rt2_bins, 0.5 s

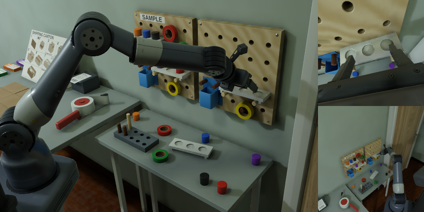R 385 -642 310, 65 -40 -65, -53 -85 1, 82. Camera -618 -588 793, 85 20 -48, 19 -98 -8

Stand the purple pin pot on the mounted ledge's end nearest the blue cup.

0 86 125 66 134 136 127 142
